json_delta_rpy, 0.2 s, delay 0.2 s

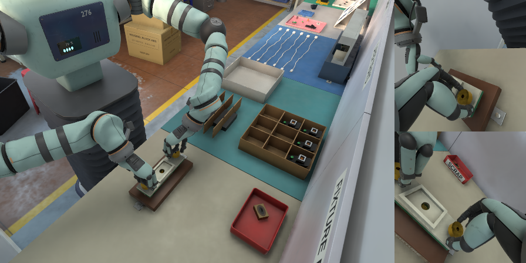R 477 -111 68, 0 0 -100, 99 15 0, 21, tips 12 16 104, 13 62 105, 5 37 61. L 458 27 67, 0 1 -100, 26 96 1, 19, tips 12 -18 104, 13 -62 105, 6 -37 58. Base. Camera 817 -309 657, -45 55 -71, 75 66 3

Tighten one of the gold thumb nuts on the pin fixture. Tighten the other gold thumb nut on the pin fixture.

{"right": {"position": {"x": -0.7, "y": -1.1, "z": -0.5}, "rotation": {"roll": 0.1, "pitch": 0.2, "yaw": 18.1}}, "left": {"position": {"x": -1.3, "y": 0.5, "z": -0.1}, "rotation": {"roll": 0.3, "pitch": 0.4, "yaw": 17.4}, "grip": 0.25, "middle": {"middle_x": 0.0, "middle_y": 0.1, "middle_z": 1.1}}}
